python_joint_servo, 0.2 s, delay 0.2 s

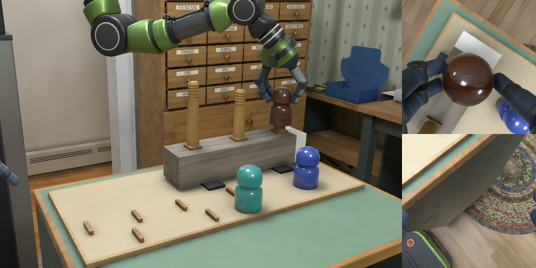R joints -11 4 91 48 -98 39, 516 -7 83, 39 43 -82, 80 -60 7, 126, tips 0 -75 146, 12 74 147, -12 74 147. L joints 42 23 86 -6 -66 159, 496 664 186, -16 30 -94, 89 46 0, 47, tips 0 32 145, 12 -32 147, -12 -32 147. Torso joints 770. Base. Camera 1310 -27 433, -83 47 -32, 49 87 2
right.servo_j([-0.186, 0.071, 1.583, 0.840, -1.702, 0.674])
right.gripper.move(0.126)
right.move_thumb(0.000, -0.075, 0.146)
right.move_index(0.012, 0.074, 0.147)
right.move_middle(-0.012, 0.074, 0.147)
left.servo_j([0.725, 0.398, 1.509, -0.106, -1.149, 2.776])
left.gripper.move(0.047)
left.move_thumb(0.000, 0.032, 0.145)
left.move_index(0.012, -0.032, 0.147)
left.move_middle(-0.012, -0.032, 0.147)
torso.move(0.770)
base.move(0.000, 0.000, 0.000)

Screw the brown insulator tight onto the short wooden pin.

right.servo_j([-0.186, 0.071, 1.582, 0.840, -1.702, 0.674])
left.servo_j([0.927, 0.404, 1.499, 0.667, -1.517, 1.615])
left.gripper.move(0.029)
left.move_thumb(0.000, 0.020, 0.142)
left.move_index(0.012, -0.021, 0.144)
left.move_middle(-0.012, -0.022, 0.144)
